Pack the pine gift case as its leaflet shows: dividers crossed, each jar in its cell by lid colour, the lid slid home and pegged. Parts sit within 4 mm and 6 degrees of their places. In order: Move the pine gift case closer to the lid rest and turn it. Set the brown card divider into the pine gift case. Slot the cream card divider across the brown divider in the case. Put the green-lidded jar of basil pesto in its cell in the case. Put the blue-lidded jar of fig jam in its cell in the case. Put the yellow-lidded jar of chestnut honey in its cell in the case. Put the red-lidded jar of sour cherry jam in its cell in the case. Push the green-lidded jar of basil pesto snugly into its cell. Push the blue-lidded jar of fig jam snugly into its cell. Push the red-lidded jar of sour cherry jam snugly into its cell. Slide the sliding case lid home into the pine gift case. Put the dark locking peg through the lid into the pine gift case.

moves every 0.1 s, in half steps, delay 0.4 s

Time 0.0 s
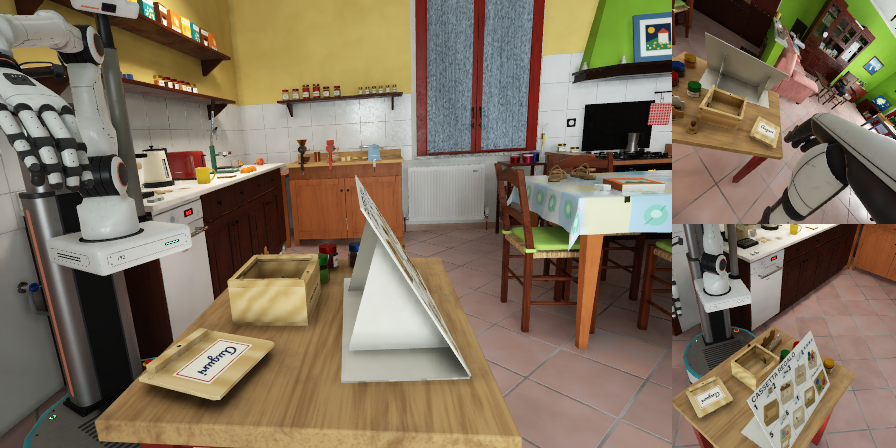C513 R374513426500600500585500448137t521485675i530648677m506649678r482650673l460647646e326432539

hold
R524498512500508500500
R563498530500520500500
R588498544498528501500
R589496545497528500500
R585496543499526498500
R580498540499526498500
R582498538499526498500
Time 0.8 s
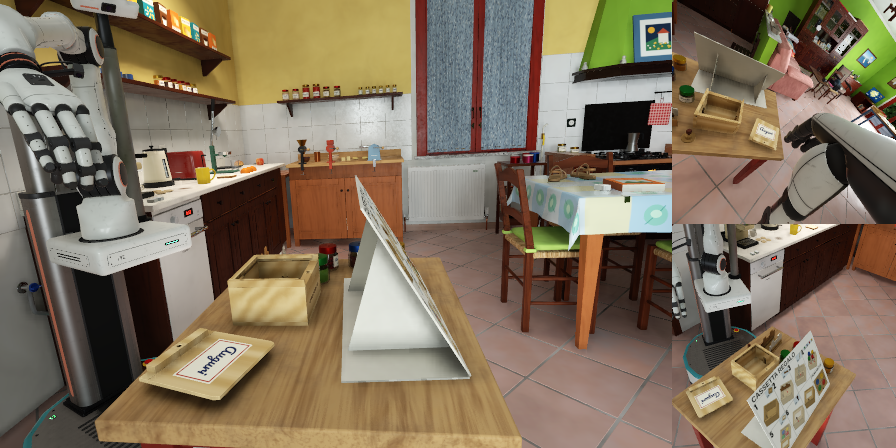C513 R385513431499600501578501438137t521484675i530648677m506649678r482650673l460647646e324432543

R582496538498524497500
R582498538498524497500
R583500540499526498500
R590502542502528499500
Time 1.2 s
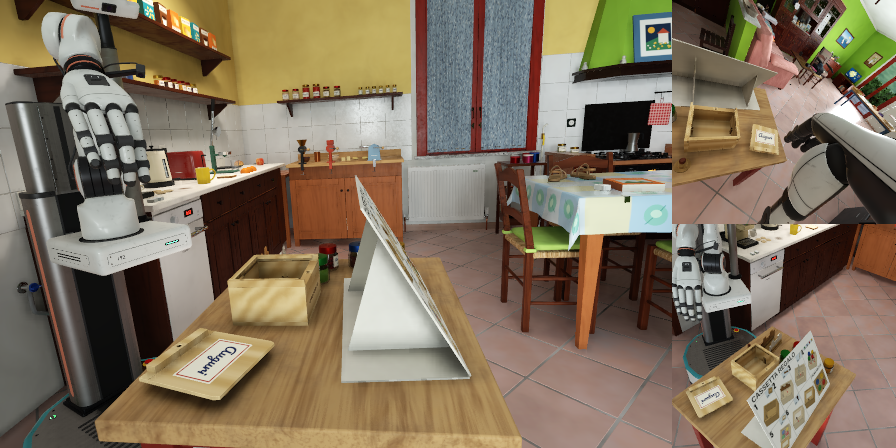C513 R403513440499600500564501423137t521484675i530648677m506649678r482650673l460647646e319433544

R594502544502528499500
R595504546499530498500
R595506546499530498500
R594508544502530499500
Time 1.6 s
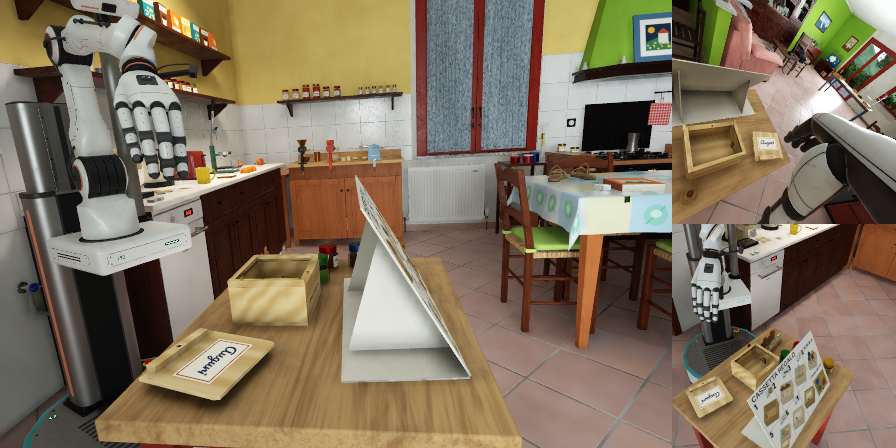C513 R421513448499600499547500412137t521484675i530648677m506649678r482650673l460647646e320432538

R594508544502528499500
R594510544502528499500
R592512546502530499500
R592514546502530499500
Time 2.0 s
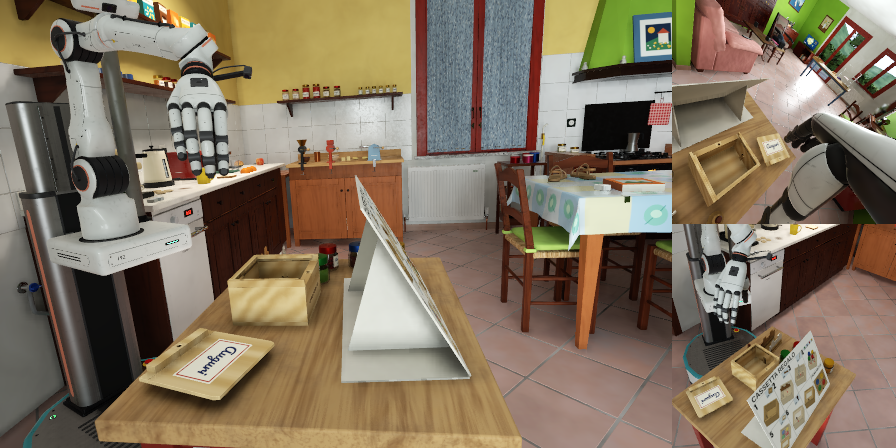C513 R441514459499600499525499403137t521484675i530648677m506649678r482650673l460647646e335432529

R591514544502528499500
R593514543502528499500
R590514542502528499500
R586512540503526500500
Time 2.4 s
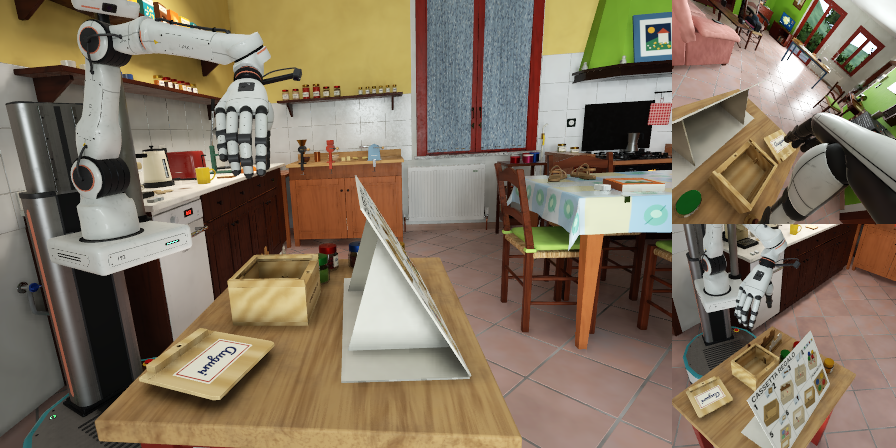C513 R462516469499600499501499400137t521484675i530648677m506649678r482650673l460647646e357437525

R575512536503524500500
R559510528502518499500
R546508521502514499500
R539504515502512499500
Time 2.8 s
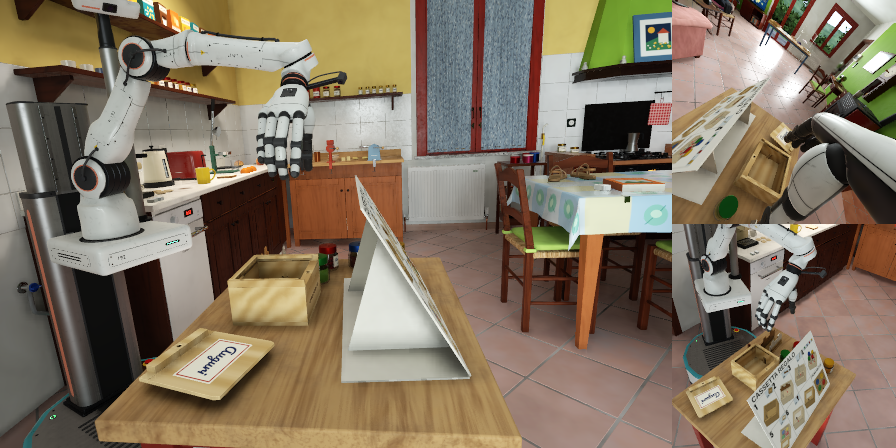C513 R482519478499600499480499402137t521484675i530648677m506649678r482650673l460647646e381450525

R539506515502512499500
R526504511502508499500
hold
hold
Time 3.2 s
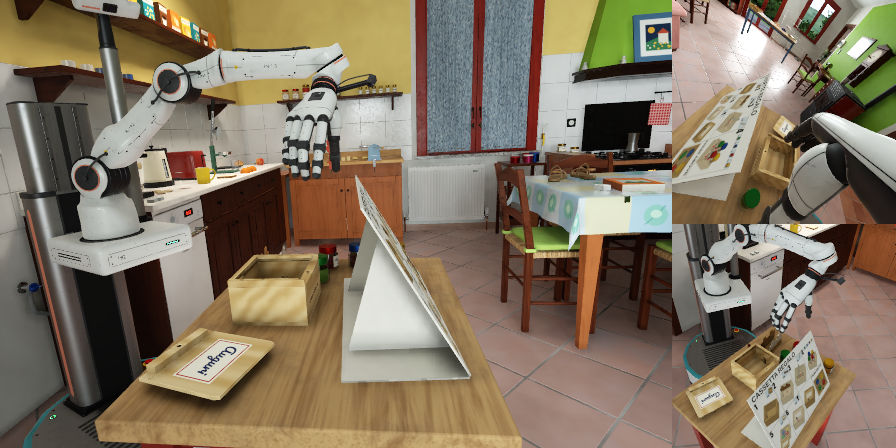C513 R493521484499600499467498406137t521484675i530648677m506649678r482650673l460647646e397466526

hold
hold
hold
R496496498
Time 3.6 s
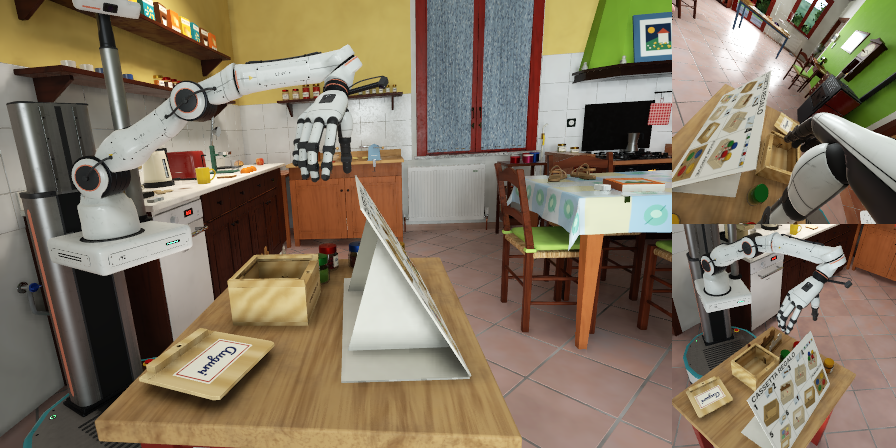C513 R497522486499600499463499407137t521484675i530648677m506649678r482650673l460647646e403474526

R493496498
hold
hold
R497498500
hold
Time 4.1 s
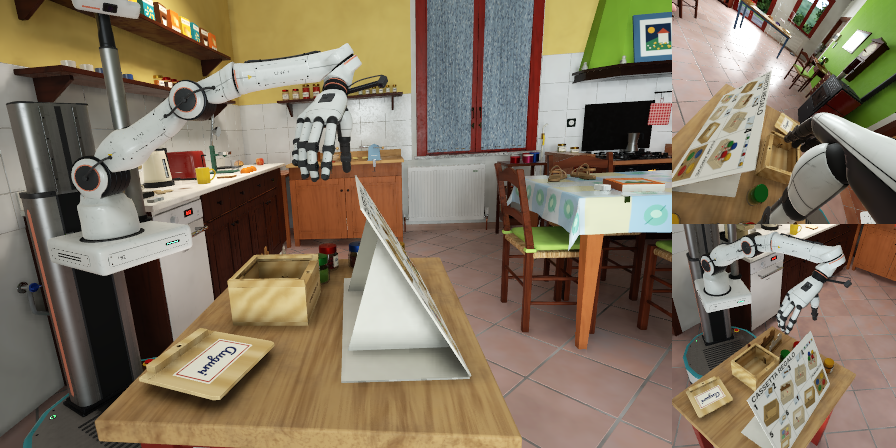C513 R497521486499600499464499407137t521484675i530648677m506649678r482650673l460647646e402473526

R497500500
R497512500e502516499
R497528500e502532499
R497542500e500540500
R496546498e497536500
R494542499e497538500
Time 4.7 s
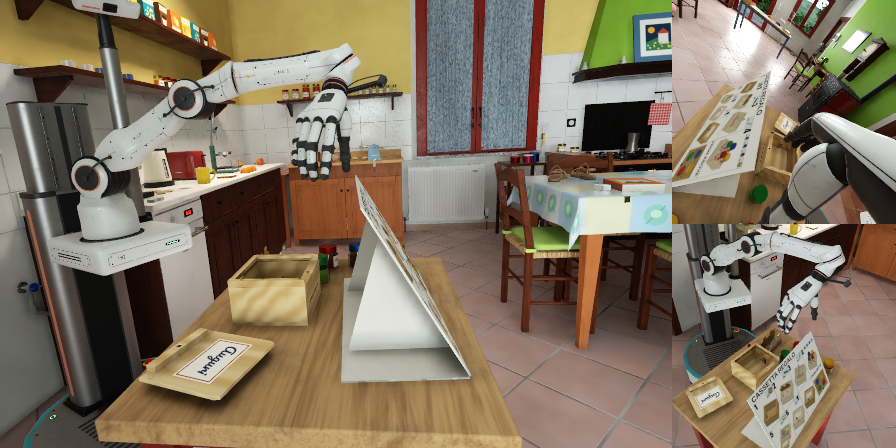C513 R497522485499600499464499407137t521484675i530648677m506649678r482650673l460647646e402474526

R496544501e500542500
R497538500e502544499
R497538500e502544499
R496538498e502544499
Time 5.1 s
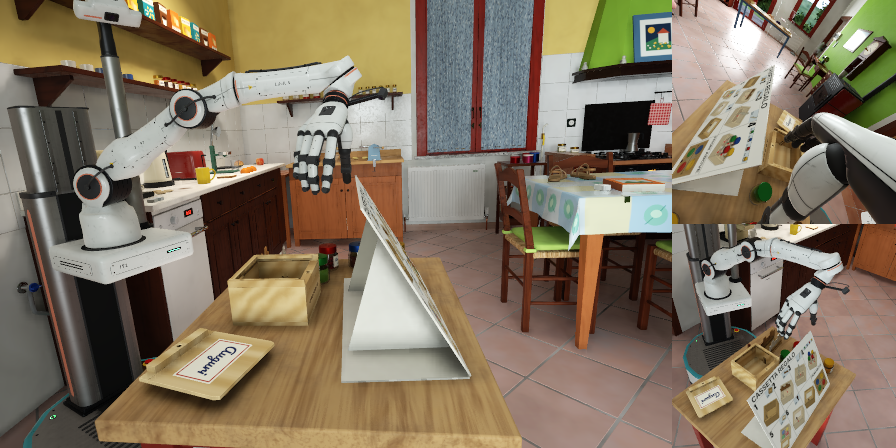C513 R497531485499600499464499407137t521484675i530648677m506649678r482650673l460647646e402482526

R497534500e502544499
R497524500e504546499
hold
hold
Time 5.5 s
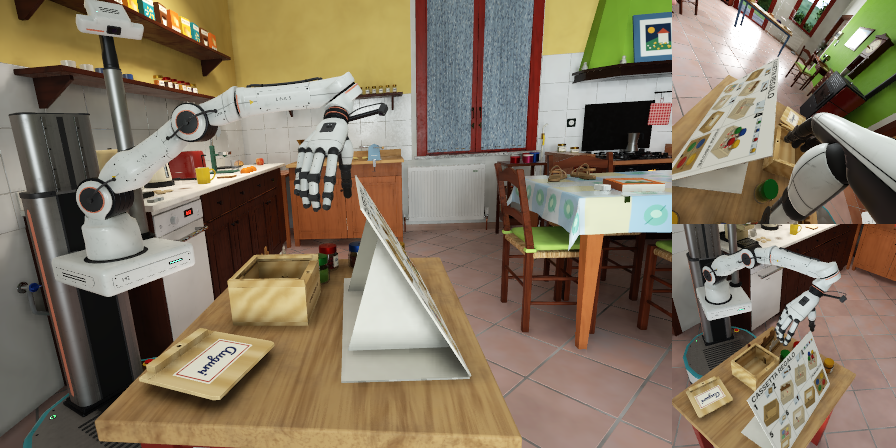C513 R497541485499600499464499407137t521484675i530648677m506649678r482650673l460647646e402491526

hold
hold
hold
Ri500501500
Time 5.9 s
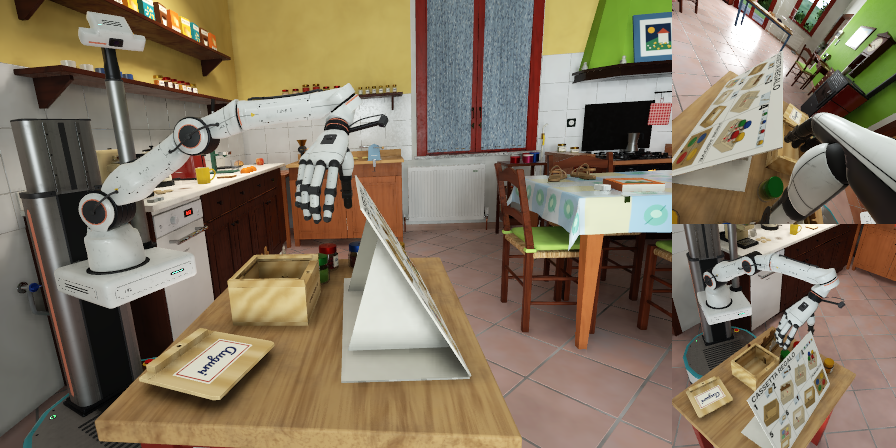C513 R497545486499600499464499407137t521484675i530648677m506649678r482650673l460647646e402497526

Rt500494498i500508497m500503498r500501500
Rt496482492i500518491m500513492r500509495l500504498
Rt501471482i500529479m500521485r500520487l499509494
Rt503471478i500529473m500527478r500528478l498521484
Rt501481483i500519478m500525478r500525478l496529472
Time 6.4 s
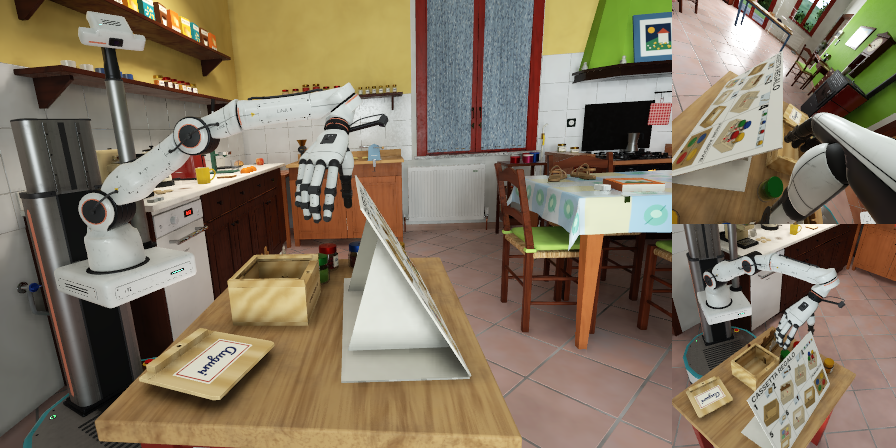C513 R497545485499600499464499407137t521484675i530648677m506649678r482650673l460647646e402497526

Rt499491491m500515486r500513486
Rt499497496r500508491l498511487
Rr500504496l499504495
R492498493t500503501i500496504m500496504r500497504l500499502
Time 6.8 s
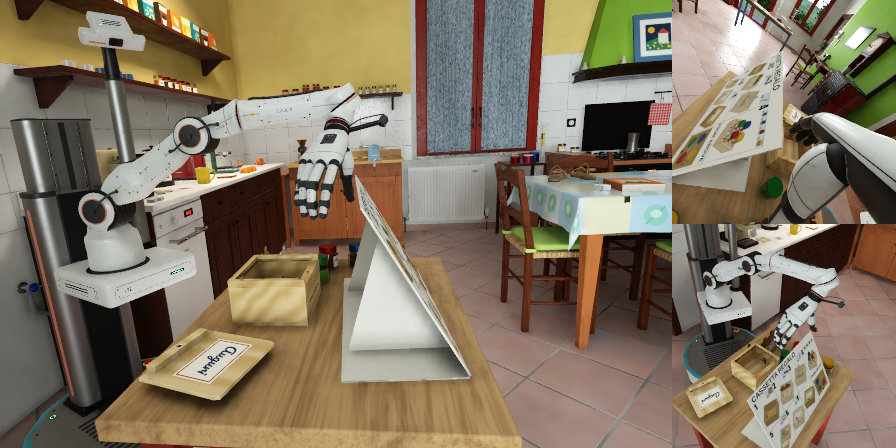C513 R497545485499600499464499407137t523452656i530679654m506675658r482674655l459662635e402497526

R476500475502494499500t500505503i500495506m500494506r500495505l501497505
R460500457502490499500t500505503i500495505r500495506l502496506
R449500446502490499500t500505503i500495505m500495505r500496504l502496505
R440504437502488499500t500500499i500499501m501500500l501497504
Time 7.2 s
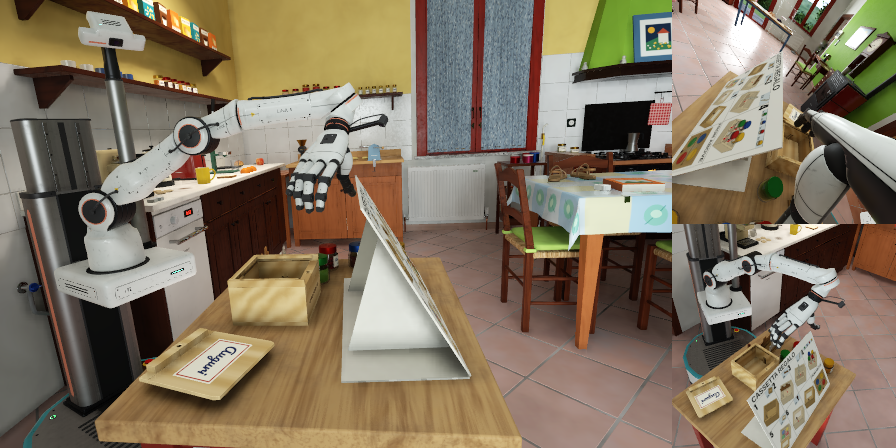C513 R497545485499600499464499407137t522448650i530684648m506685649r482686643l456680616e402496526

R431508429502486499500t500505504i500496503m500498501
R428510424499484498500t500503502i500498502m500499502r500499501
R428516424499484498500t500504503i500497501m500498501
R431520429500486500500t500509506i500495503m500496502
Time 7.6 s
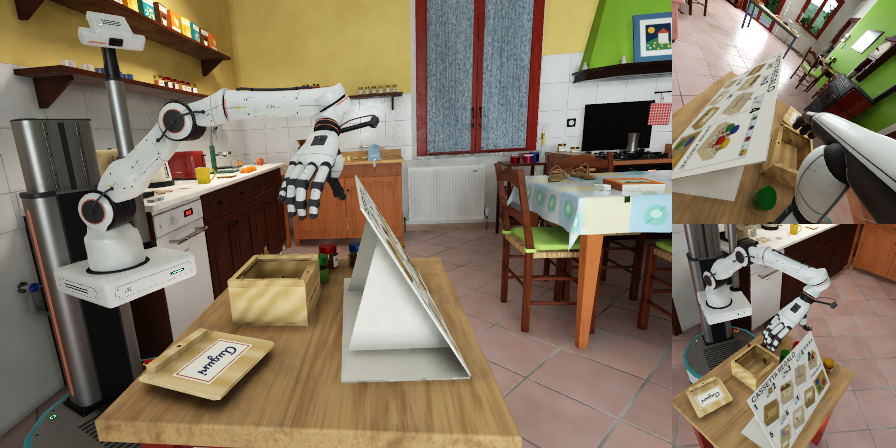C513 R489546476499600501470500404137t521453653i530678655m506678656r482679651l458674623e389481522

R435526431500486500500t500500499i500501500m500499501
R449538446500490500500t500498498
R464544462499494498500
R482528483497498500500m500501500
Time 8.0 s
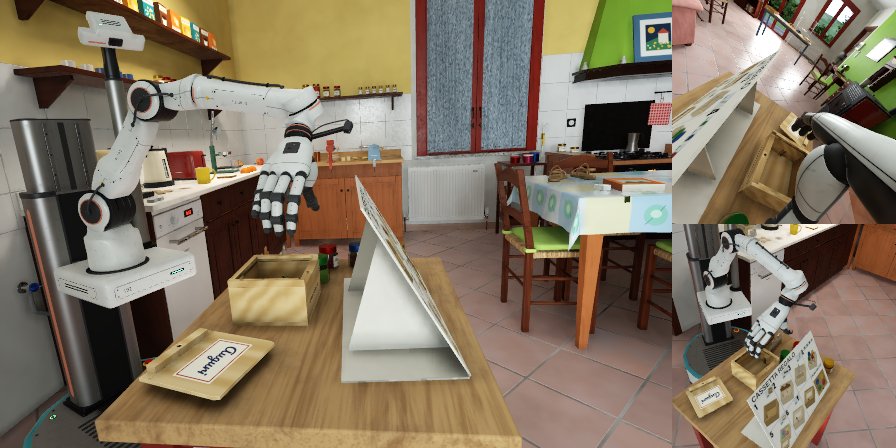C513 R474550460500600502483502402137t521457656i530675656m506677657r482677652l458673624e374470519

hold
R498496501
hold
R497504500
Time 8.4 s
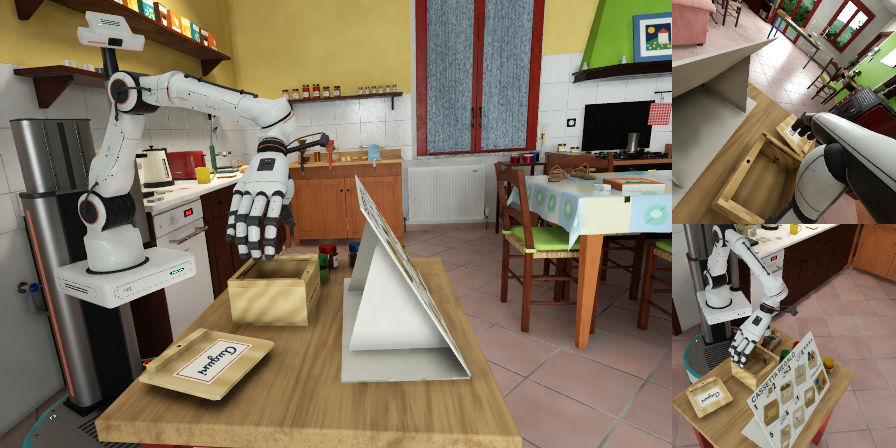C513 R465558450500600503490503401137t521457655i530676657m506676658r482677652l458673624e369467516

R497522500498500501500
R496538501
R496542501
R497536500
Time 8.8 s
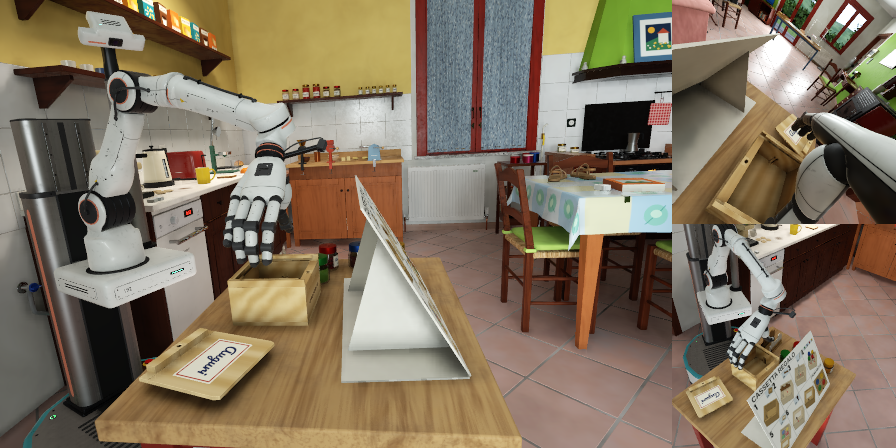C513 R465558450500600502489502401137t521457655i530676657m506677658r482677652l458673624e369467517

R497530500
R498524501
R498510501
hold
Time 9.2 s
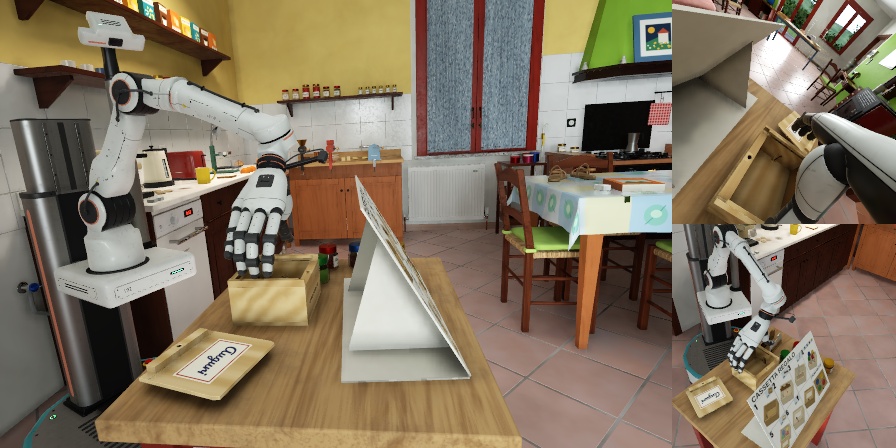C513 R464566450499600501489501401137t521457655i530676657m506677658r482677652l458673624e371469516

R497498500
hold
Rt500500503i500496503m500496503r500497503l501496504
Rt500504507i500495505m500494505r500495505l502495505
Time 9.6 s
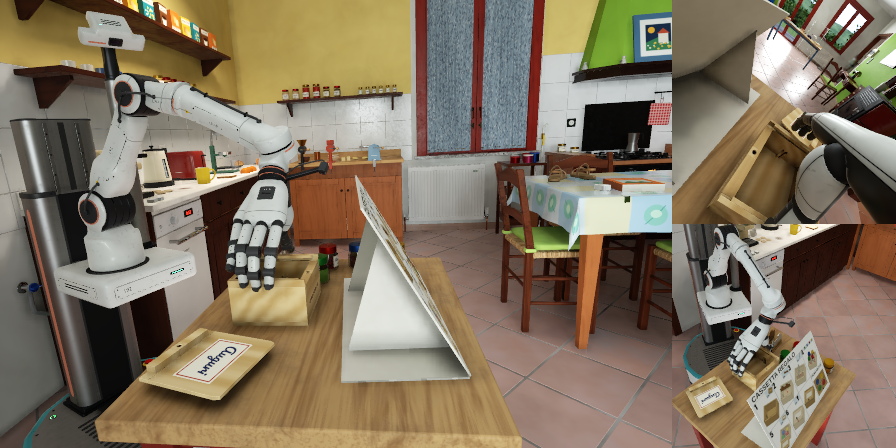C513 R464570450499600501489501401137t521457655i530676657m506677658r482677652l458673624e372469516

Ri500495505m500494505r500495505
Rt500504503i500495504m500495504r500495505l501498503
Ri500494505m500495504r500494505l501498502
Rt500501500i500494504m500495504r500494505l501496504
Rt500501501i500495504m500495504r500494504l500493506
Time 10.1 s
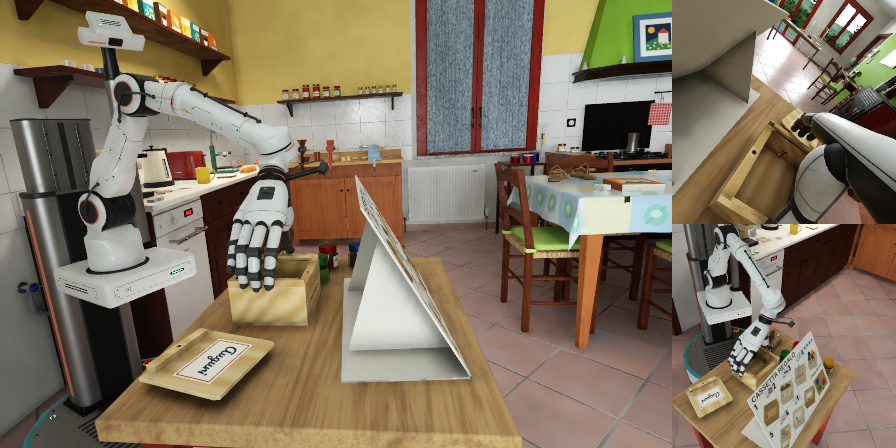C513 R464570450499600501489501401137t521459660i530672660m506672662r482674656l459669628e372469516

Rt500502501i500495504m500495504r500494504l500494506
Rm500495504r500494504
Rt500503501i500495504m500495504r500495503l500495504
Rt500504502i500494504m500495503r500495503l500495504
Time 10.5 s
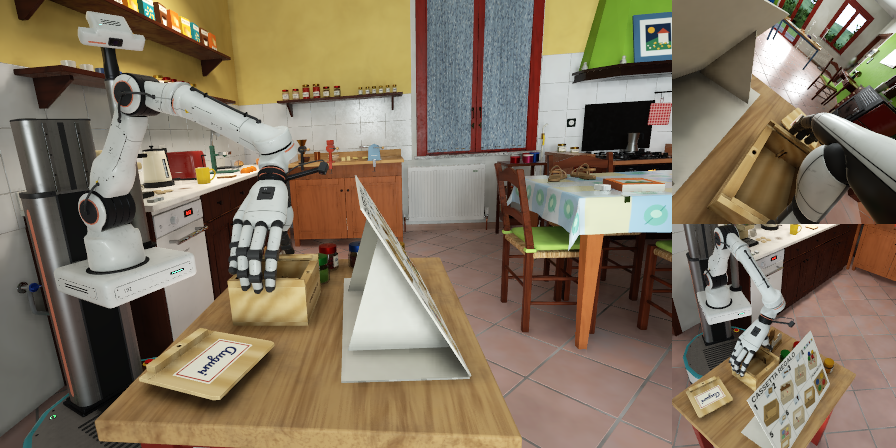C513 R464570450499600501489501401137t521462662i530665666m506666667r482667662l461664633e372469516

Rt500505503i500499500m500495503r500496503l500494504
Rt500505503m500499500r500496503l500492506
Rt500505503r500496503l500492505
Rt500505503r500499500
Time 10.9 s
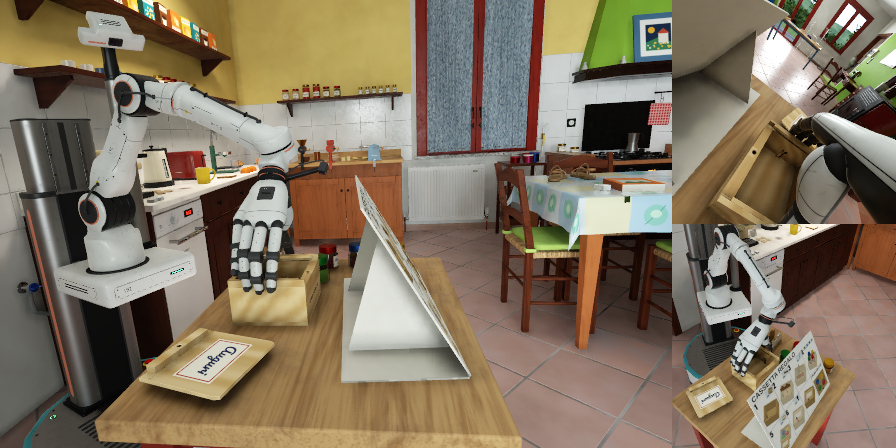C513 R464570450499600501489501401137t521466664i530662670m506660672r482660667l460656640e372469516

Rt500505503l500496502
Rt500505501i500497501m500498500r500497501l499507495
Rt500516504i500491503m500495501r500496501
Rt500526506i500486505m500491502r500494502
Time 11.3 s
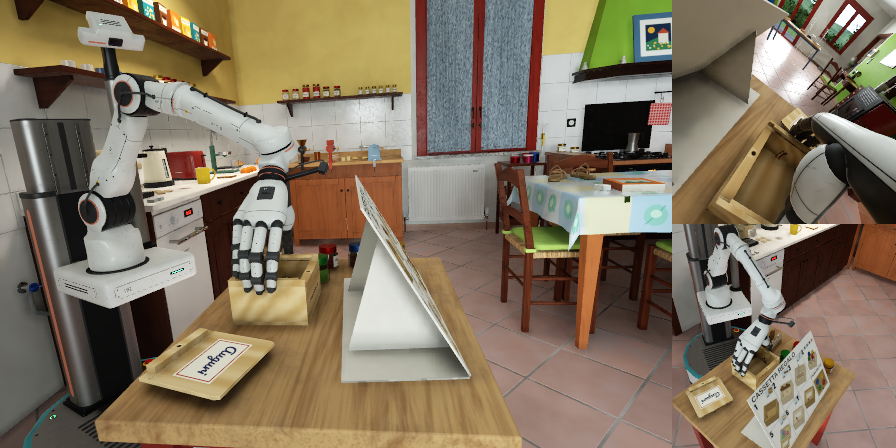C513 R464570449499600501489501401137t521472668i530661669m506658672r482657670l461646647e372469516

Rt499527506i500485505m500490502r500493502
hold
Rm500489502
Rr501492502
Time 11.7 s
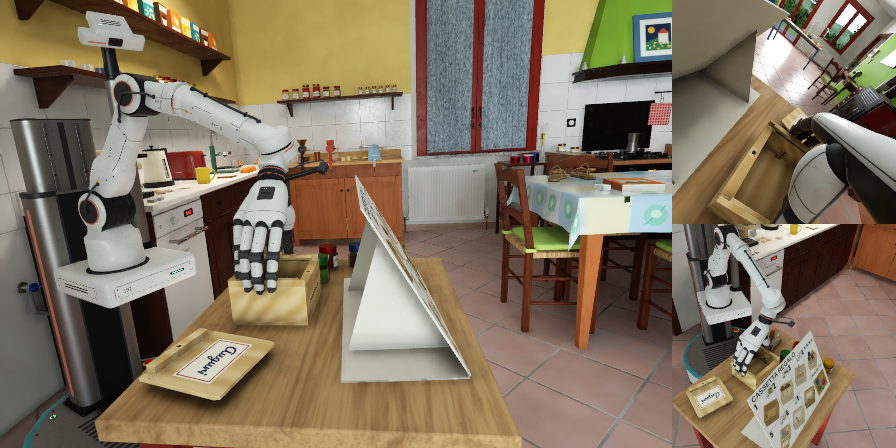C513 R464570450499600501490501401137t522477670i530659670m506658672r482658669l461646646e372469516

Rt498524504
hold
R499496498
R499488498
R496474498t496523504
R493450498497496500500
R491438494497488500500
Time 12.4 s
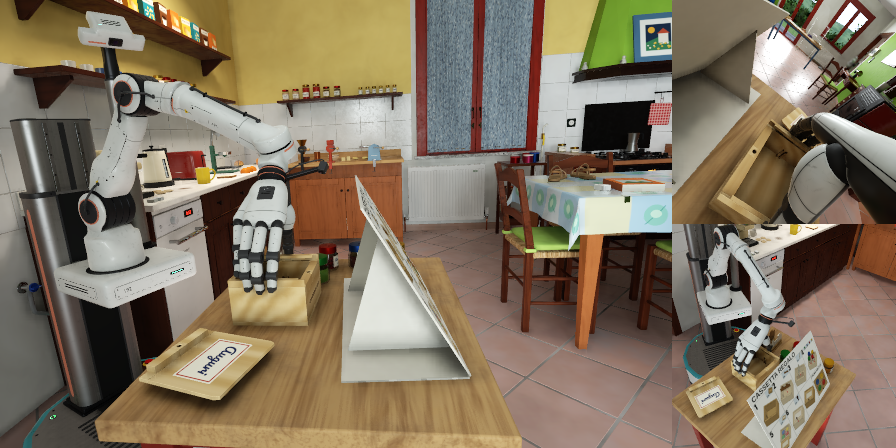C513 R464570450499600502490502401137t523478671i530660670m506659672r482658669l461647646e372469516

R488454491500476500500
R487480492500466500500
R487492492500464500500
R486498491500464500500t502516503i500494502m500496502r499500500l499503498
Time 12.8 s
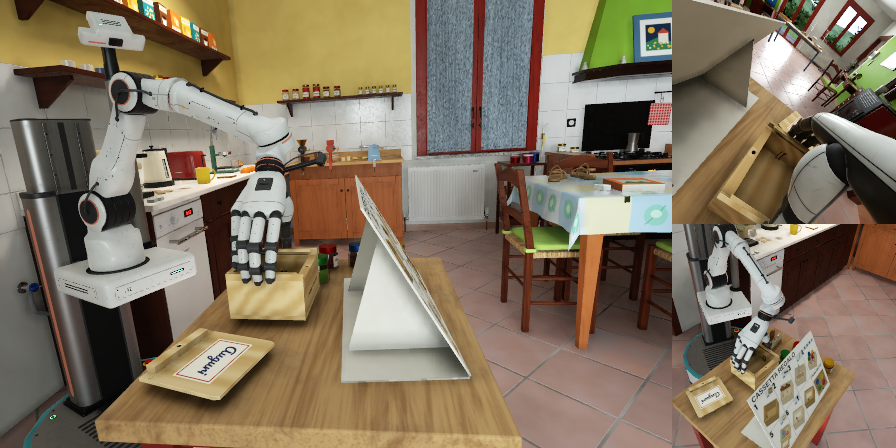C513 R463562449499600500494500400137t522479671i530660670m505659672r482658669l461647646e368467517

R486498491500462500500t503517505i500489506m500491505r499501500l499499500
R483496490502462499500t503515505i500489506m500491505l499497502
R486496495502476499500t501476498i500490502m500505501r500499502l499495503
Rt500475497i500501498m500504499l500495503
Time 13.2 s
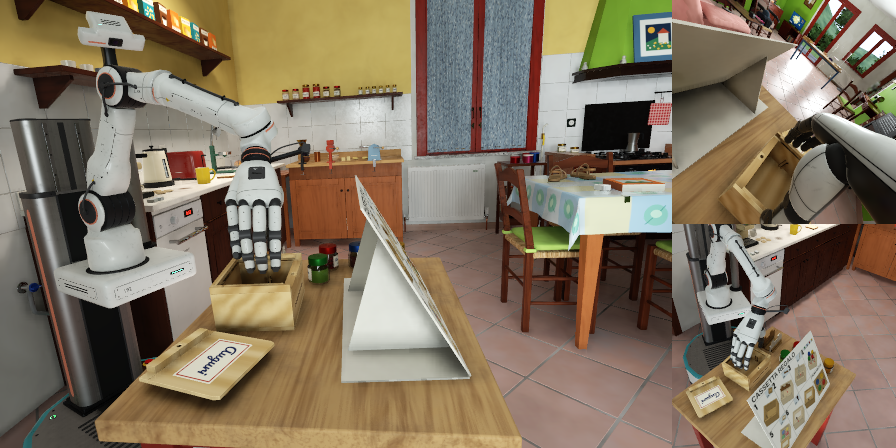C513 R461560447499600500520501402123t519502675i530644675m506648674r483651671l461647646e360463518

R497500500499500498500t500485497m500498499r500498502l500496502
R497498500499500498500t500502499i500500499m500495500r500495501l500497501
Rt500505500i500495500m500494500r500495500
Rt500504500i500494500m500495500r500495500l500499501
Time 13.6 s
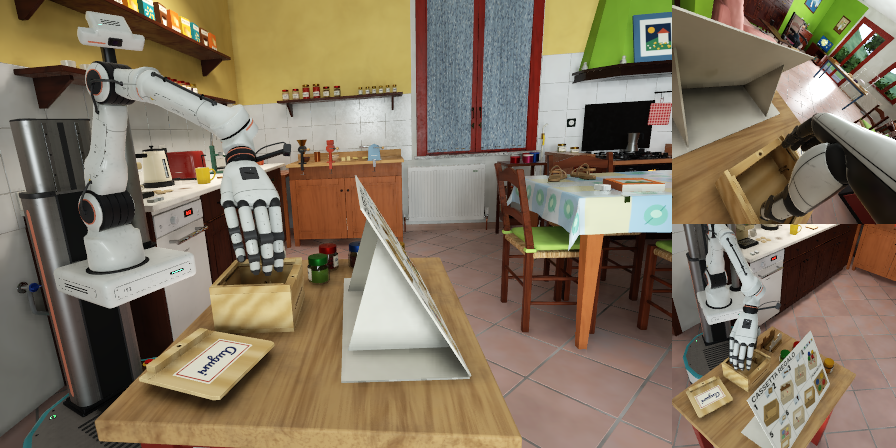C513 R459559446498600501538501408126t521492677i530633679m506647678r482651672l460640650e355461518

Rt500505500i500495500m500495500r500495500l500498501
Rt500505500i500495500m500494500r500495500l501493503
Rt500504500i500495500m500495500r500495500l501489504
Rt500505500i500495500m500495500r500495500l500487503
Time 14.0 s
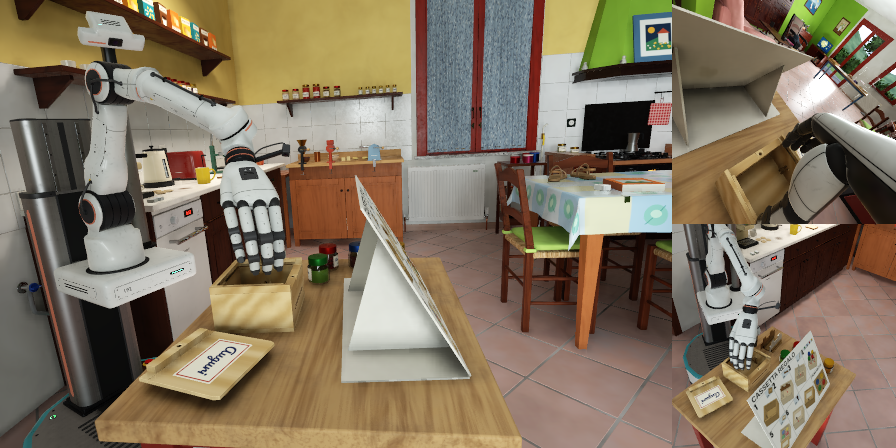C513 R459559446499600500538500408119t522495677i530632678m506639678r482645673l460637651e355461518

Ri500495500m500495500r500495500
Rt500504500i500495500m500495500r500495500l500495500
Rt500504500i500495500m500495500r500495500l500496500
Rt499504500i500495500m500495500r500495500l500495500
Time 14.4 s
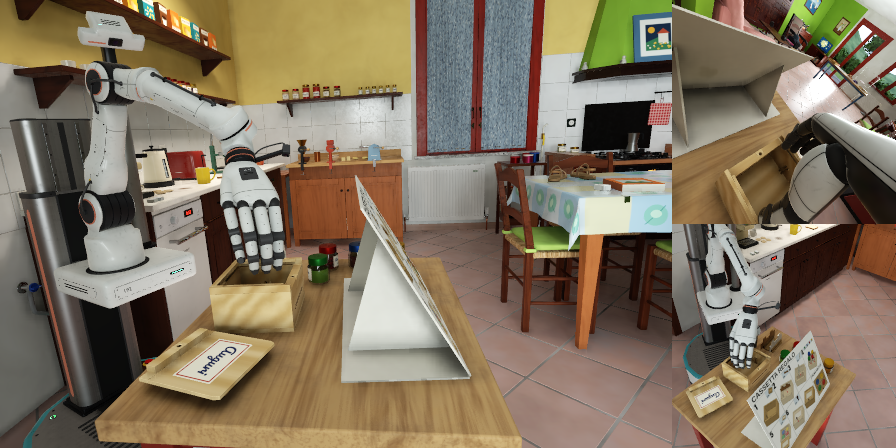C513 R459559446499600500538500407106t522502677i529625678m506633678r482639673l461625655e355461518

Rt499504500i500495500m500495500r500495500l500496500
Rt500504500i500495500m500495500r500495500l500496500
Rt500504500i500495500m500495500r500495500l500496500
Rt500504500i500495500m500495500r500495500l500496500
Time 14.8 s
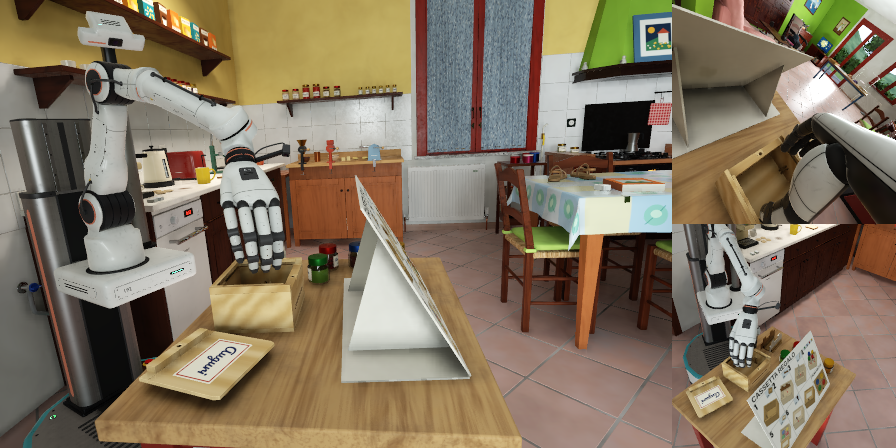C513 R459559446499600500538500407095t522507677i529619678m506626678r482632673l461618655e355461518

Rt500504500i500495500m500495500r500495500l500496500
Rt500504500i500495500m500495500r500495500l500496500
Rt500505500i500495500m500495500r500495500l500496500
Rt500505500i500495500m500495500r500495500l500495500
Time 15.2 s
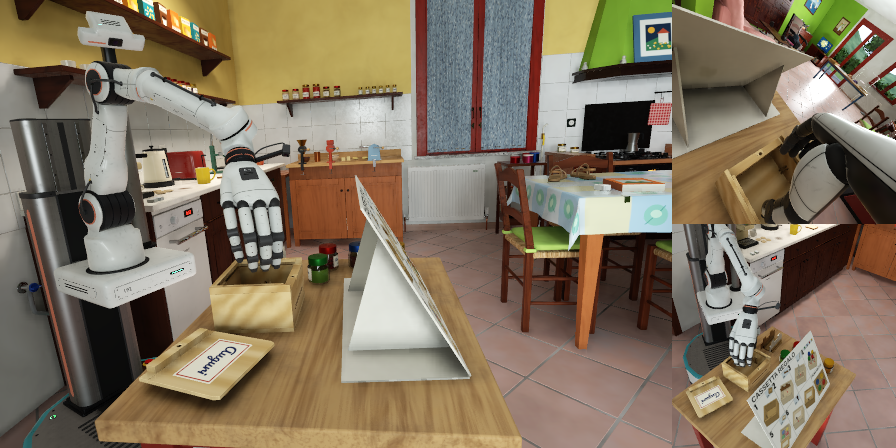C513 R459559446499600500538500407084t521511677i529613678m506620678r483626673l461612655e355461518

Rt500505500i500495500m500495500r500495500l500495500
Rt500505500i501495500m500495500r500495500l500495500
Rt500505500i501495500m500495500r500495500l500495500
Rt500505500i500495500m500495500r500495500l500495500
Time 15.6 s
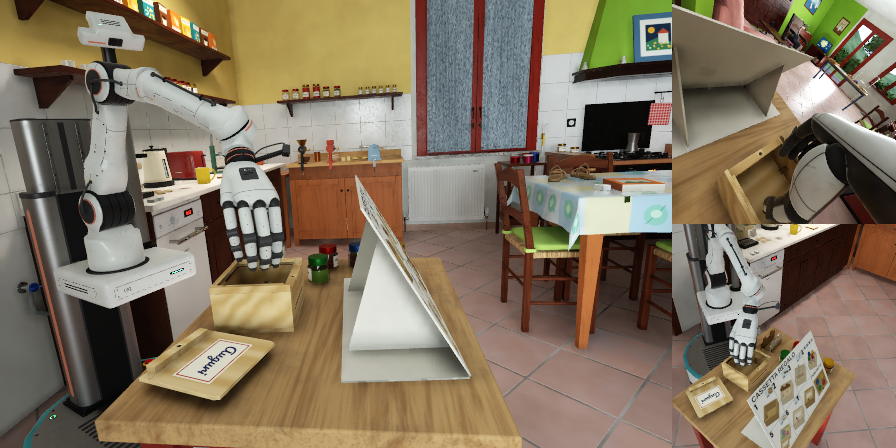C513 R459559446499600500538500407072t521517677i529606678m506614678r483620673l461607655e355461518

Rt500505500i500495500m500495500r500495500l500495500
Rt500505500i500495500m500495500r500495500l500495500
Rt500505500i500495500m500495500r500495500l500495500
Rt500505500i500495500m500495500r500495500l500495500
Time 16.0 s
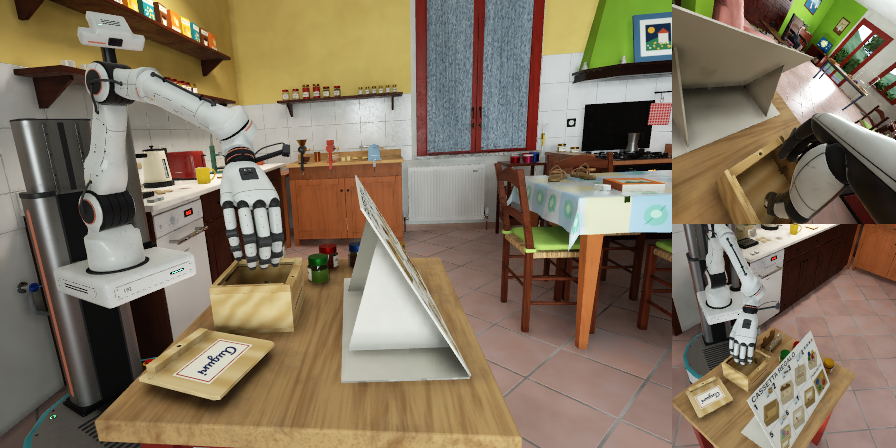C513 R459559446499600500538500407060t521523677i530600678m506607678r483613673l461600655e355461518

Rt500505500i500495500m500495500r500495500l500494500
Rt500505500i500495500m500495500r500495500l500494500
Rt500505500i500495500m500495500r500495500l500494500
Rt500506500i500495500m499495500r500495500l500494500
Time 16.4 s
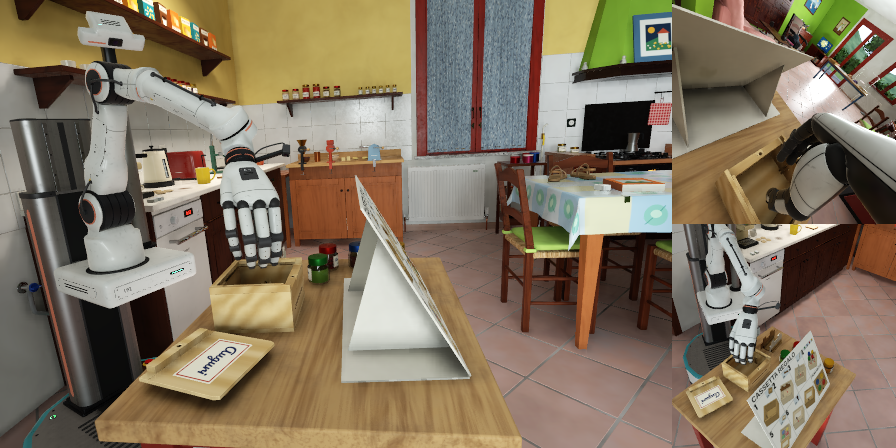C513 R459559446499600500538500407047t521529677i530594678m506601678r483607673l461594655e355461518

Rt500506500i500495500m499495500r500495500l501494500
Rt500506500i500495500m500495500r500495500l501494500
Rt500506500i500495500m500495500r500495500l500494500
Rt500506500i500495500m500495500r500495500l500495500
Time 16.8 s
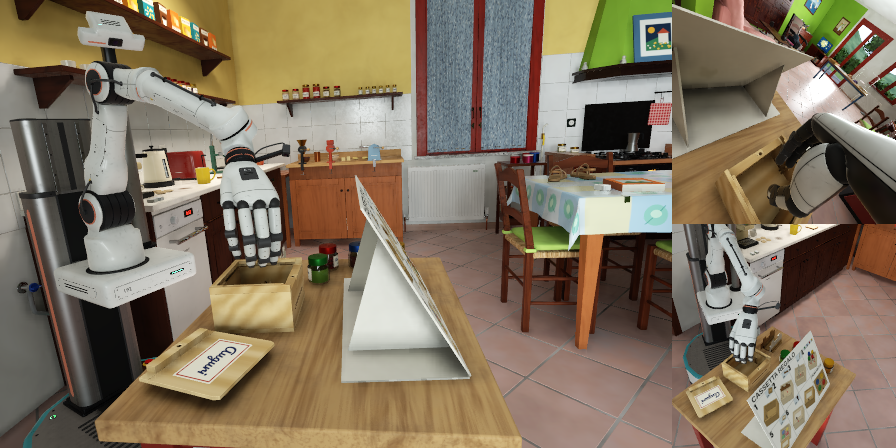C513 R459559446499600500538500407035t522535677i530587678m506594678r483601673l460586655e355461518

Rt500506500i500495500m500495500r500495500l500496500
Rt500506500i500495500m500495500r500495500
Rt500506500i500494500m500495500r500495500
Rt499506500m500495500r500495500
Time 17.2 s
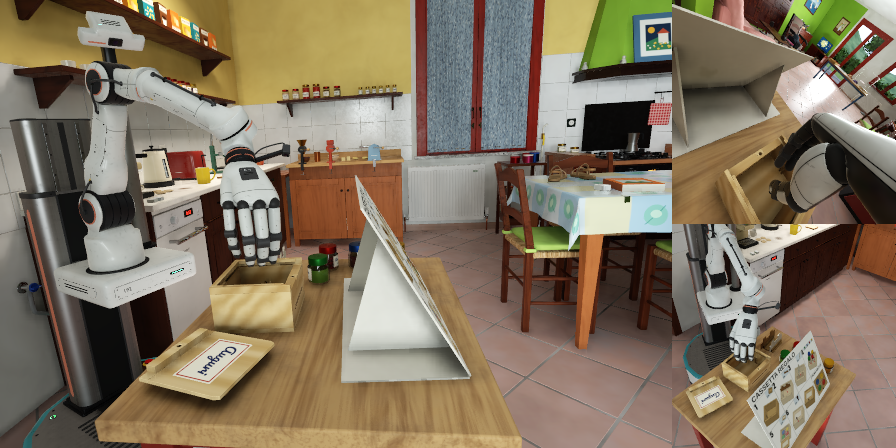C513 R459559446499600500538500407021t522542677i530581678m505588678r483594673l461579655e355461518

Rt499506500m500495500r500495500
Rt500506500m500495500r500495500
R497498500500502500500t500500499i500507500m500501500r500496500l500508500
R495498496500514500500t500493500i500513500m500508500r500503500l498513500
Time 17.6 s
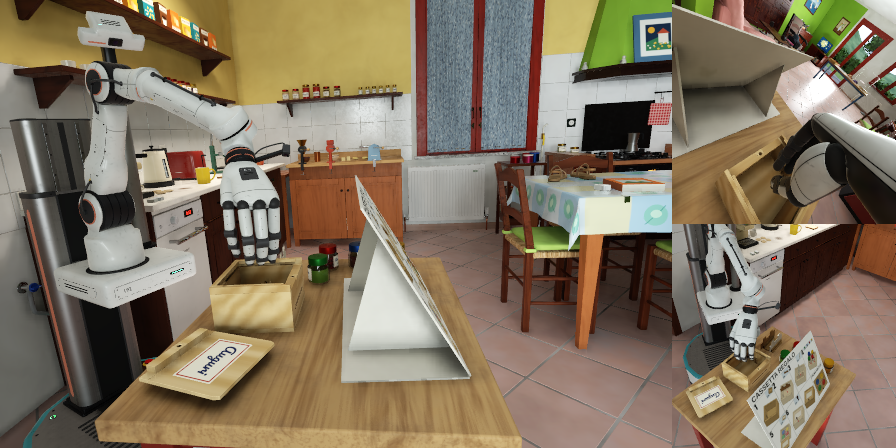C513 R459559446499600500538500407007t522550677i530574678m506582678r483588673l461577655e355461518

R492496496500528500500t500486500i500518500m500514500r500510500l500512500
R491496494500538500500t500483500i500517500m500516500r500512500l500515500
R491496494500538500500t500482500i500518500m500516500r500512500l501516500
R491498494498538501500t500482500i500518500m500518500r500514500l500516500
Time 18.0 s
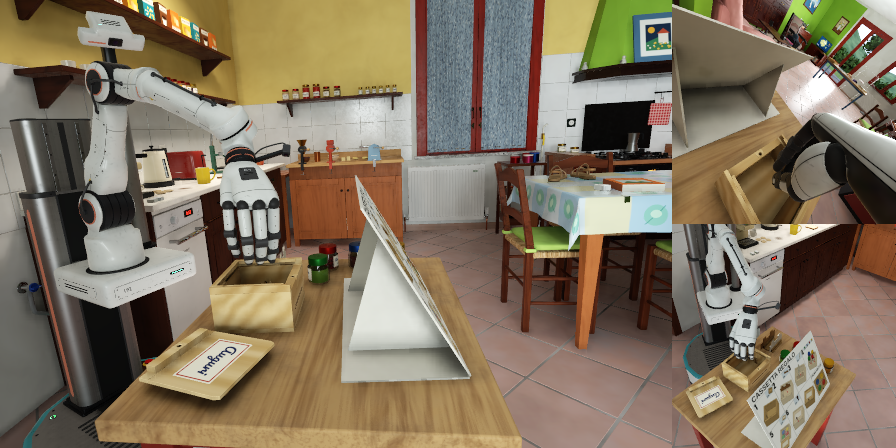C513 R459559445499600500534501406008t521552676i530580678m506581678r483584673l461584655e356461518

R490498493498536501500t500482500i500518500m500518500r500515500l501517499
R495500496500524500500t500482500i500517500m500518500r500516500l500521500
R497498500t500482500i500517500m500517500r500518500l500520499
Rt500483500i500517500m500517500r500521500l500517497
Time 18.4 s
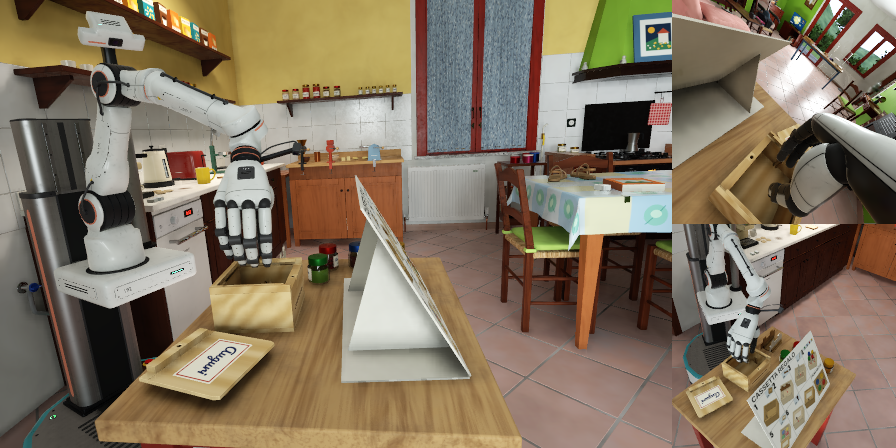C513 R457559444500600500506500400051t521530677i530603678m505602678r483600673l461603655e360463517

Rt500483500i500517500m500517500r500521500l500514495
Rt500483500i500516500m500517500r500518499l500514494
Rt500484499i500512500m500517500r500514500l499514494
Rt500484496i500516496m500517498r500517497l500512493
